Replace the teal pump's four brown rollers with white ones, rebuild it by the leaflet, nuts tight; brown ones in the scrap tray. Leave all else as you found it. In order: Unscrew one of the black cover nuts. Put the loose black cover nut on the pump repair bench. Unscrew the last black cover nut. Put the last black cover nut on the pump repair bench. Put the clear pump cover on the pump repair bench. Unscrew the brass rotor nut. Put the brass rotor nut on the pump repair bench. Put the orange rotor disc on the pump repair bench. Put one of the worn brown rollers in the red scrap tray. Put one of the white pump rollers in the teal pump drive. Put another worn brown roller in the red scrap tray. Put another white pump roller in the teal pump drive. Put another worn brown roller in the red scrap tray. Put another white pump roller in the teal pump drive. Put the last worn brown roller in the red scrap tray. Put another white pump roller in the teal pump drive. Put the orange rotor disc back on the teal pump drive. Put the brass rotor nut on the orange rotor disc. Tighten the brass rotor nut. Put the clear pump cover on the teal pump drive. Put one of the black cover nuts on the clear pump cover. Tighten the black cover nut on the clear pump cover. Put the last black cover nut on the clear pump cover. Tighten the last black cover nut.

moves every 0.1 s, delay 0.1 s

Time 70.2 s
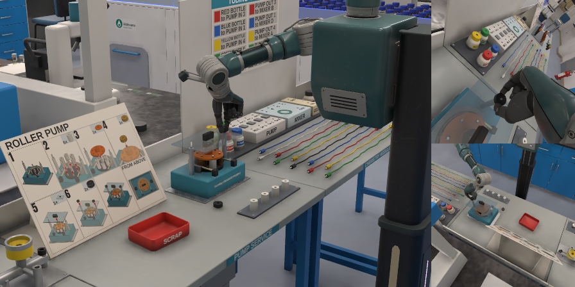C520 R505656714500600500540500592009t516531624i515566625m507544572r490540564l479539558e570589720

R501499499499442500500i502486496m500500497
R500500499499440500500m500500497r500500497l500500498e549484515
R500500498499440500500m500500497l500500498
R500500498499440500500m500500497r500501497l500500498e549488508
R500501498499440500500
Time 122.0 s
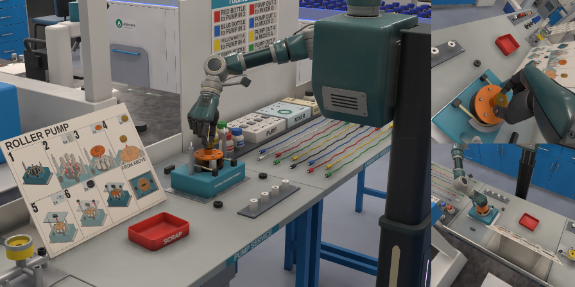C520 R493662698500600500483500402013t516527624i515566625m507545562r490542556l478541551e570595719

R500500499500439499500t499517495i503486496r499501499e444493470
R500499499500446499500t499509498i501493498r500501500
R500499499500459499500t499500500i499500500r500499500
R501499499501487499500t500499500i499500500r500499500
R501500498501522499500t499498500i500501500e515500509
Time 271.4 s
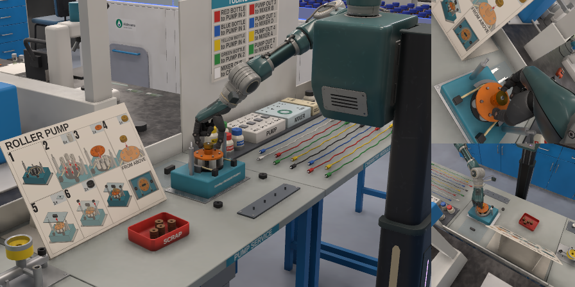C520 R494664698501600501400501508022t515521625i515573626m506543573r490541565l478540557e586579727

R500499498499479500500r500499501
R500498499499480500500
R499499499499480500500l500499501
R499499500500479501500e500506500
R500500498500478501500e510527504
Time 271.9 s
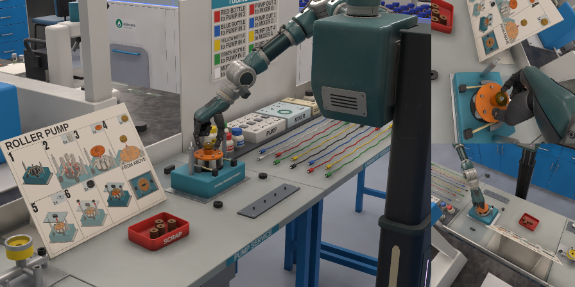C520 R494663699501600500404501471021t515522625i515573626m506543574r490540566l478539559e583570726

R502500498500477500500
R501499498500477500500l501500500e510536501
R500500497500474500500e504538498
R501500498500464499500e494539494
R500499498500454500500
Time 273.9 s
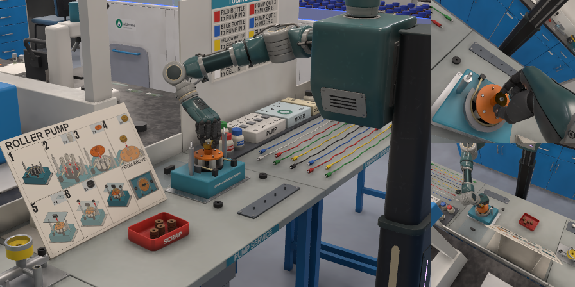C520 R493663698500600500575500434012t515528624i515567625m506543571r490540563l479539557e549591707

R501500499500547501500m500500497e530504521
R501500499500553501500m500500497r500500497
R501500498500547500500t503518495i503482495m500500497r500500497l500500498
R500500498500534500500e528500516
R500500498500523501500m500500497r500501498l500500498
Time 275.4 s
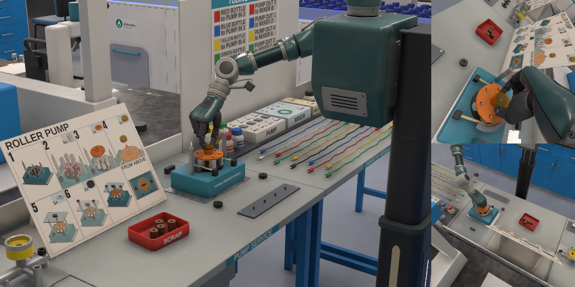C520 R494663698500600500434500425013t514528624i515567625m506545563r490542556l478542551e584589725

R500500499501514500500e504492502
R500500498501514500500e501488502
R501500498501514500500
R501501499501517500500
R501501499501522500500e502481502
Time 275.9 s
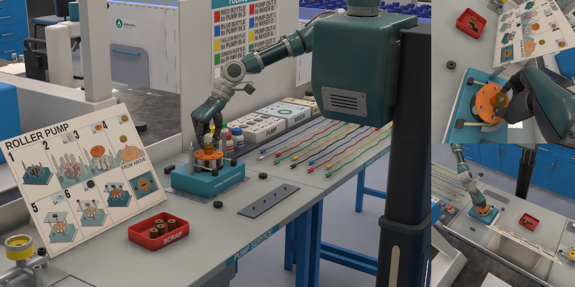C520 R494663698500600500418500443013t516528624i515566625m506545563r490543556l478542551e587584726

R501501499500526500500
R501501498500527500500
R501501498500529499500
R501501498501531499500
R501501498501534500500e512535500
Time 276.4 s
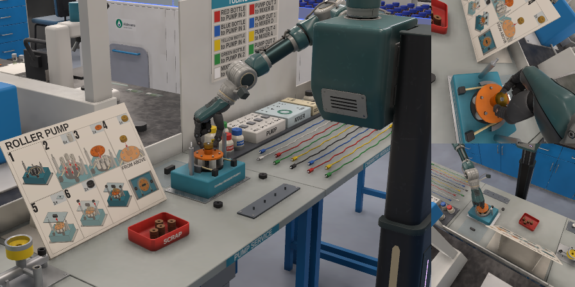C520 R494663698500600499401500485013t516528624i515567625m506545563r490543556l478542551e587576727

R500501499501536500500
R501500500501537500500
R500500499502536500500
R500500499502536500500e482514494
R500500499501536500500
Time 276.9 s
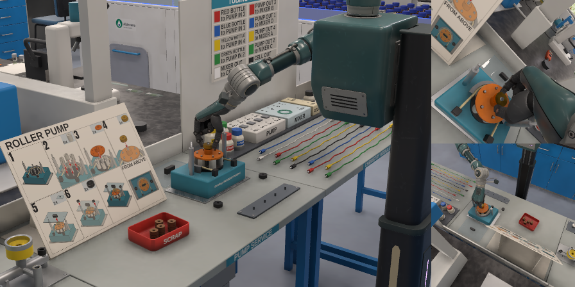C520 R494663698500600500413500549012t514528624i516567625m506545563r490543556l478542551e586591725

R500500499500500500500
hold
Rt508519495
hold
R500499498
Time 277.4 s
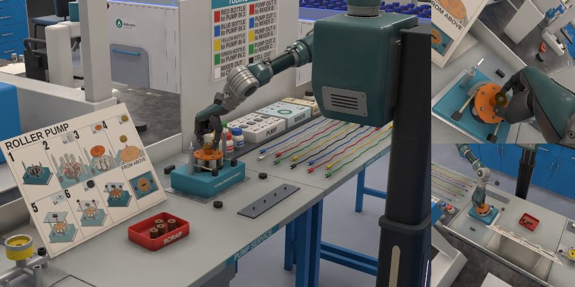C520 R494663699500600500413500549013t516528624i515566625m506545563r490543556l478542551e586591725

Rt503518494i502484495
Rt502509498i501492498
Rt500499500i500499500
Ri500501500
Rt500498500i500501500
Rt500498500i500502500
Rt501497500i500503500
Rt500494500i500506500m500499505r500499504l500499501
Rt500495500i500504500m500499506l500498505
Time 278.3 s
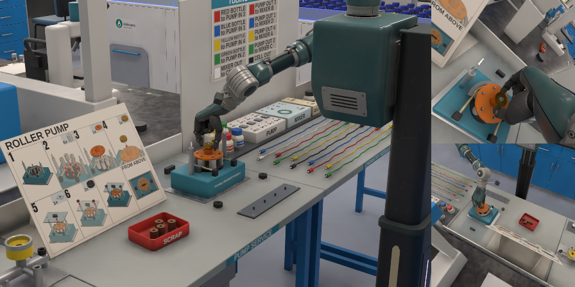C520 R494663698500600500413500549018t515525625i515570625m506545563r490543556l478542551e586591725

Ri500502500m500500506r500497504l500498504
Rt500499500m500500506r500499505l501499506
R500494499m500499505r500499505
R500485498m500499504l501500504
R500479499r500500502
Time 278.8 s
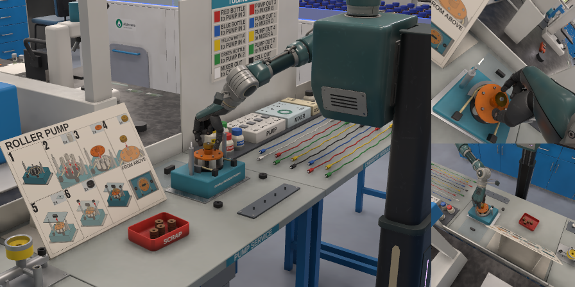C520 R494663698500600500413500549024t515520625i515574625m506544572r490540563l479539557e586591725

R499480499t500501500m500500501r500500501
R495486503t500506500i500495500r500500501e498491501
R488494507500501500500e491493499
R479504514500502499500i500495500
R470511520500503499500t500503499i500497499
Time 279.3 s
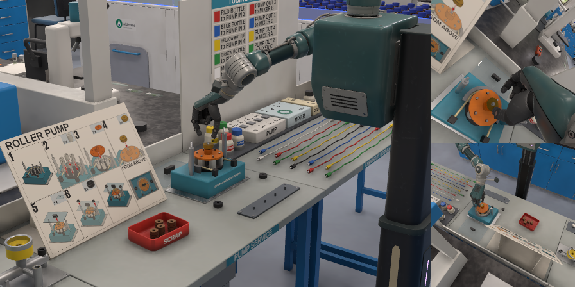C520 R492655700500600500413500550018t515524625i515570626m506543574r490540566l479539559e585586726

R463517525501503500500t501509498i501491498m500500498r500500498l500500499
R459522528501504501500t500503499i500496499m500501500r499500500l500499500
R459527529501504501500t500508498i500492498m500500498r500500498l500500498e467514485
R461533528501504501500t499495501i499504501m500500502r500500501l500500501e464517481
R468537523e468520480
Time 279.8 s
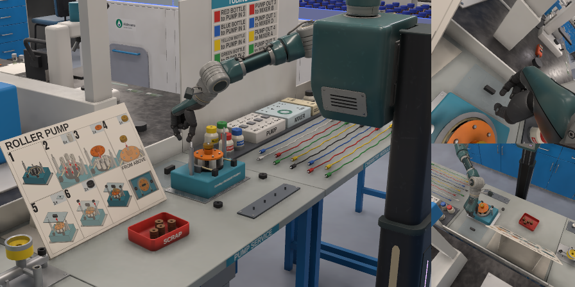C520 R473664713501600500416501555007t516531623i516563624m506544573r490540565l479539559e571591721

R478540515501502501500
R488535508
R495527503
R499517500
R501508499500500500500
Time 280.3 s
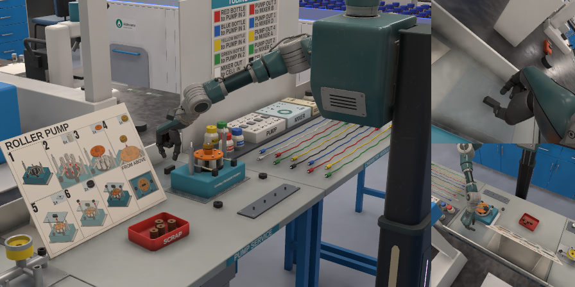C520 R462682720500600500418500557014t515526624i515567625m506543575r490540566l479539560e560601712

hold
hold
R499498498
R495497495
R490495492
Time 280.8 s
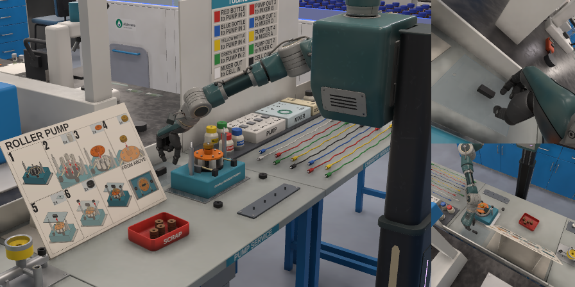C520 R463684720500600500418500557014t515526624i515567625m506543575r490540566l479539560e560602711

R486494490
R485495489
R489499492501501500500
R494504495
hold
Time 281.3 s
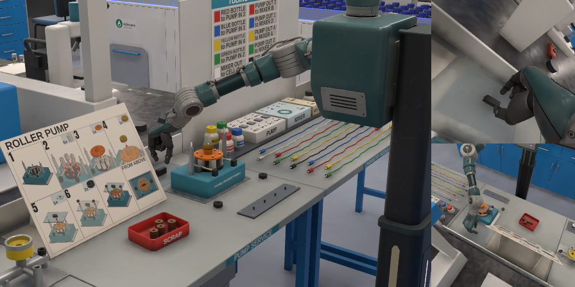C520 R456682716500600500418500557014t515526624i515567625m506543575r490540566l479539560e555602708

hold
hold
R501499498
hold
R501503498
R502510498500500501500
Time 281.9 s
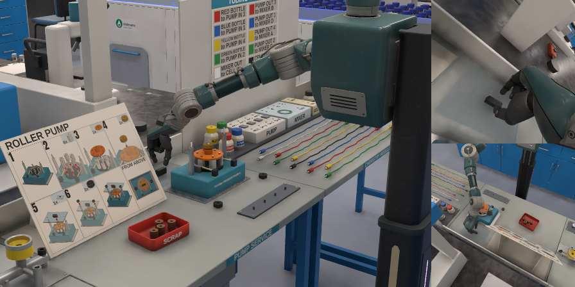C520 R456683716500600500418500558014t515526624i515567625m506543575r490540566l479539560e554603707

R502516498e496507494
R501518498
R500513498
hold
R501501499500500500500
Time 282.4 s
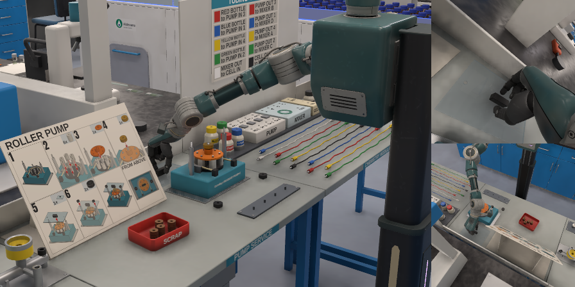C520 R456691716500600500418500558014t515526624i515567625m506543575r490540566l479539560e553607704

hold
Rt500505500i500496500
hold
Rt500505500i500496500
Rt500504500i500496500
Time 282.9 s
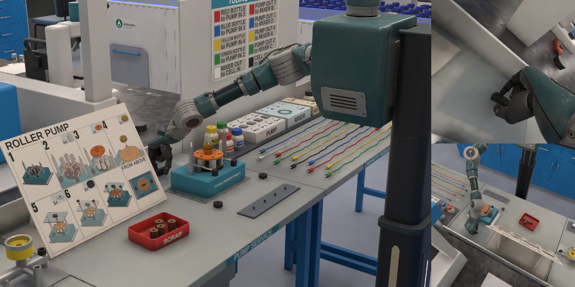C520 R456691716500600500418500558008t515530624i515564625m506543575r490540566l479539560e553607704

Rt500503500i500496500
Rt500504500i500496500
Rt500504500i500501500
Rt500502500i500501500
Rt501505498i501493498m500500499l500500499
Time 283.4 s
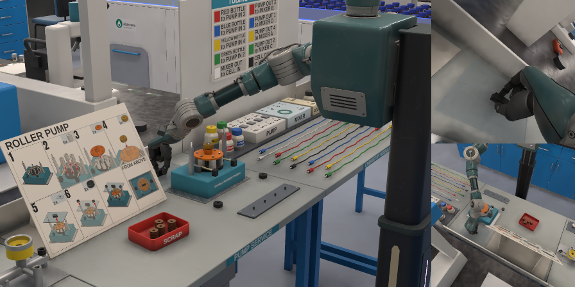C520 R456691716500600500418500558003t515534625i515562626m506543575r490540566l479539560e553607704

Rt501511496i502486496m500500497r500500497l501500497
Rt502516494i503482494
Ri503484494m500500497r500500497
Rm500500497r500500497l501500497
Rm500500497
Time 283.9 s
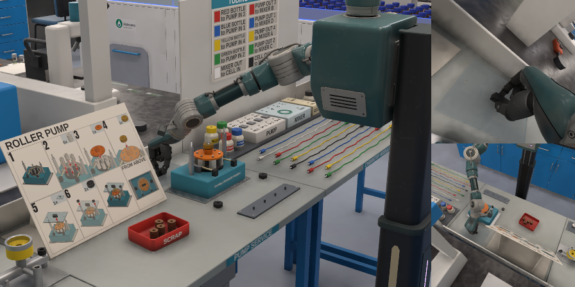C520 R456691716500600500418500558001t515535624i516559625m506544571r490540563l479539557e553607704

Rm500500497r500500497
Rm500500497r500500497l500500498
hold
R500497499m500500497r500501497l500501498
R500489499
R500477499m500500497l500501499
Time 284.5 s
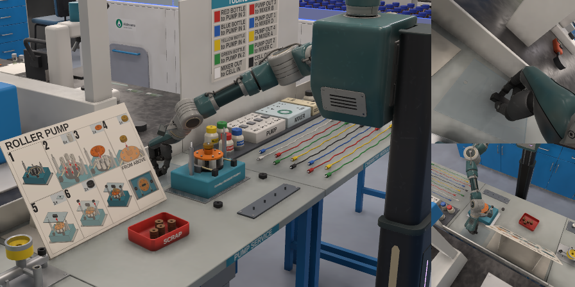C520 R456691716500600500418500558001t515535624i516559625m507544567r490540558l479540553e553607704

R501463499
R502452498m500501498r499501499l500501499
R508444495e513469520
R515442491e516467521
R527446485r500502499e526469523
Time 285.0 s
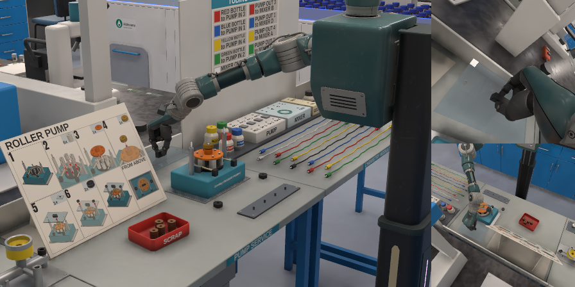C520 R457672716499600500418499558001t515535624i516559625m507545563r490541557l478541551e557597711

R536451481e531474522
R543457477e534479520
R546462476e534481517
R548470475499500499500e533483514
R546477476
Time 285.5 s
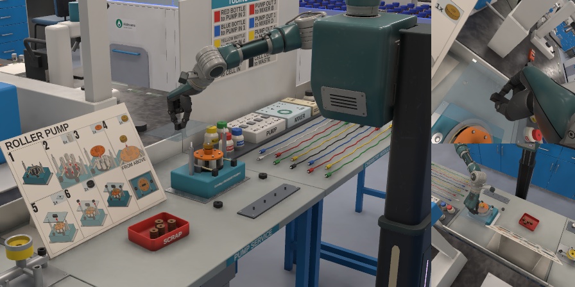C520 R475649707499600501418498558001t515535624i516559625m507545563r490543556l478541551e573584722

R539488479
R530499483
R519510489
R510515493
R504511496
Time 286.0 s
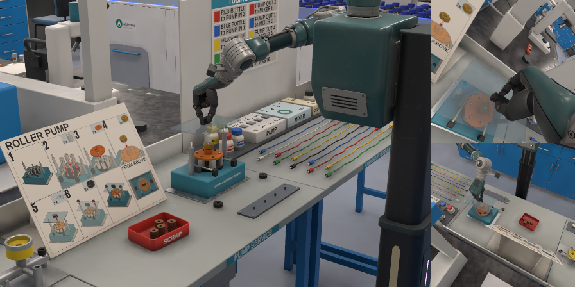C520 R493644699499600500418499558001t515535624i516559625m507545563r490543556l478541551e585582726

hold
hold
R500501498501502499500
R500503498502503499500
R499505497502503499500
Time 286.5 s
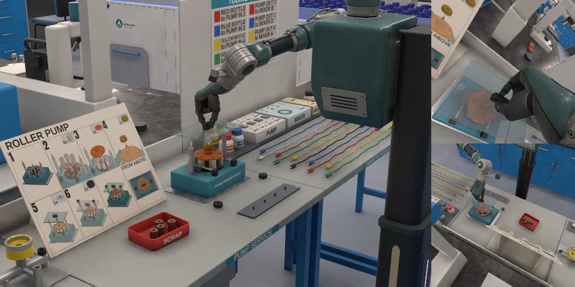C520 R494647698500600500419500559001t515535624i516559625m507545563r490543556l478541551e585583726

R500504498502503499500
hold
hold
hold
hold
R500501498
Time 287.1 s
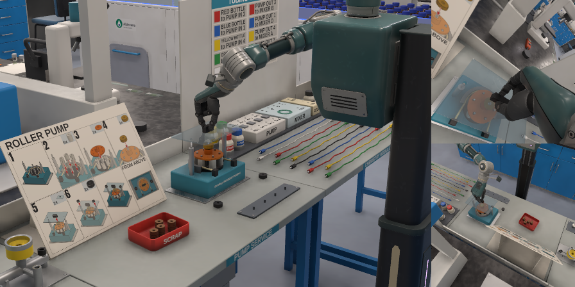C520 R493649698501600503421500562001t515535624i516559625m507545563r490543556l478541551e582584725

R500502498500499500500
R500504499
R500504499
R501505499
R500504498
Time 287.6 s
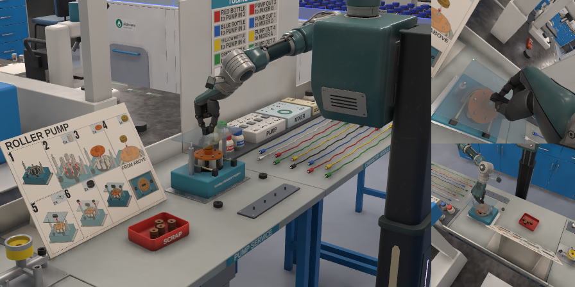C520 R493651698502600502421500561001t515535624i516559625m507545563r490543556l478541551e582585725

R500504499
R500504498
R500504498e499498500
R501504498t503516494l500501500e500499500
R500504499
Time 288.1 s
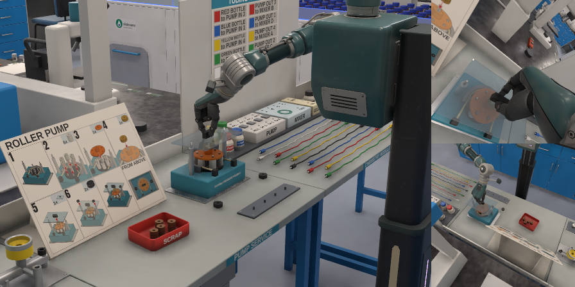C520 R493654698501600502421500561001t515535624i516559625m507545563r490543556l478541551e582586725

R501505499
R500504499
R501503499
hold
R500499499
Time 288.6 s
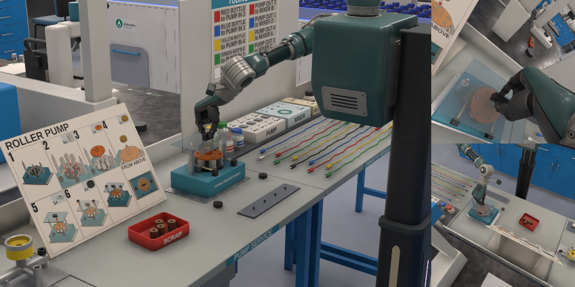C520 R493655698501600502421499561001t516535624i516559625m507545563r490543556l478542551e582587725

hold
hold
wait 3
Rt502515495
R501500498t501507498i501493498
Rt500499500i500501500
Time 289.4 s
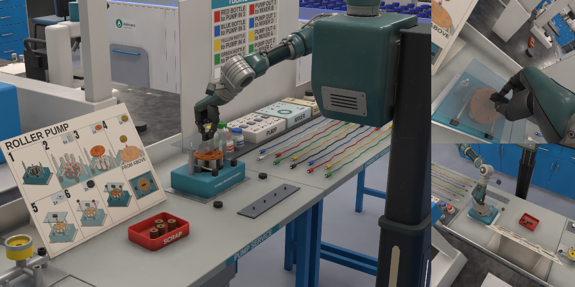C520 R493655698501600502421500561001t516535624i516559625m507545563r490543556l478542551e582587725

hold
Rt500498500i500501500
Rt500498500i500501500
Rt500497500i500503500
Rt500494500i499506500m500501503r500499502l500500502
Rm500500505r500498506l501498505
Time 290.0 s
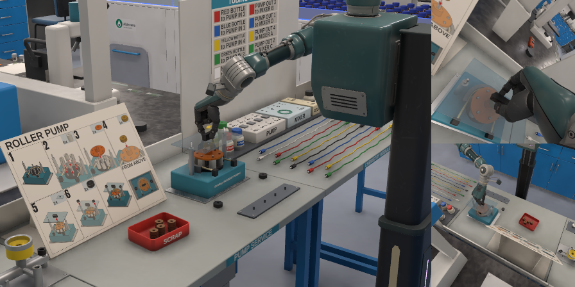C520 R493656698501600502421500561006t516532624i516562625m507545563r490543556l478542551e582587725

Rm500500506r500498504l501497505
Rr500497504l501498505
R500494499m500498505r500498504l500500503
R500486499t499498501l500500502
R500481495t499495501i499504500m500499504l500500502
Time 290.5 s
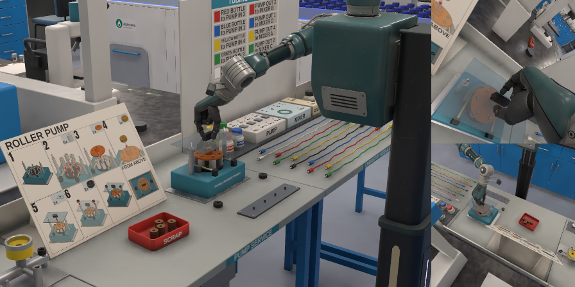C520 R493654698501600502421500561013t515527624i516568625m507544571r490539563l479540558e582586725

R502484488r500501502
R503491476t500497500
R506498464499499500500i500501500
R509505452e480506493
R511509444499498500500
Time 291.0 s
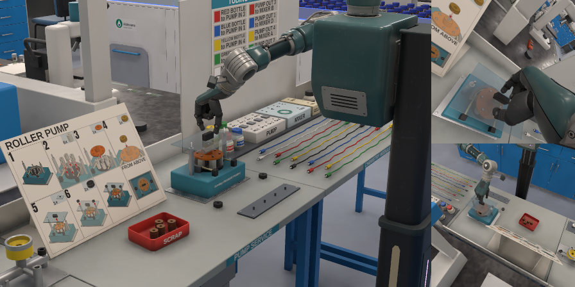C520 R495649690501600502420500561020t515522625i515571626m507543574r490540566l478540559e580586724

R511512442
R510514445499499501500
R508514455499499501500
R507513466
R504515480e488510491
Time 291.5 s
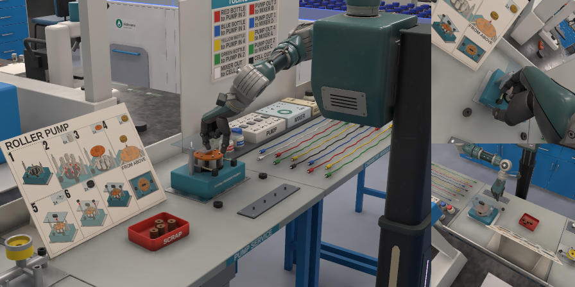C520 R500655664500600500419500559020t515522625i515571626m507543574r490540566l478540559e566593718

R502519490
R501529497
R501540499
R501548499e503523493
R501549499e502522492
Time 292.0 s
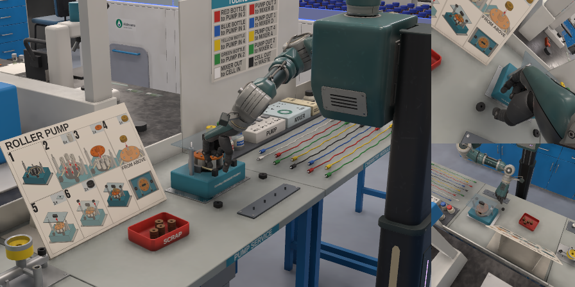C520 R501668659500600500419500559020t515522625i515571626m507543574r490540566l478540559e564601714

R501542498e502519493
R501531499
R500518499
hold
hold
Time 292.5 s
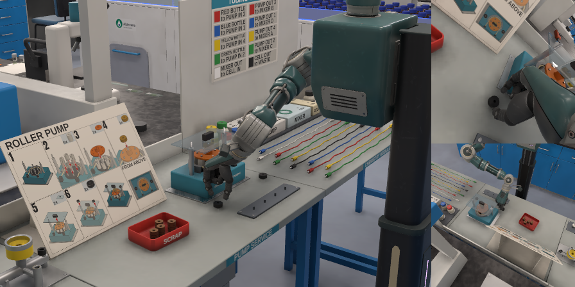C520 R501687659500600500419500559020t515522625i515571626m507543574r490540566l478540559e565610710

hold
R500505499
R500511499
R501515498
R500513498
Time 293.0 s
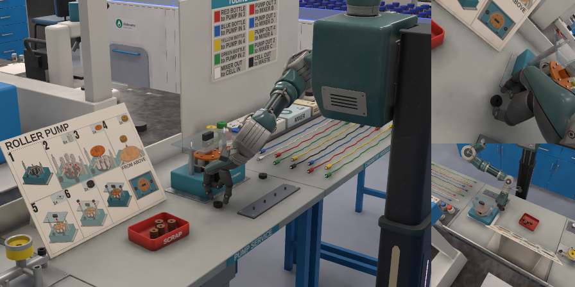C520 R501689659500600500419500559020t515522625i515571626m507543574r490540566l478540559e565612710

R500508498
hold
hold
Rt500504500i500497500
Rt500506500i500494500
Rt500506500
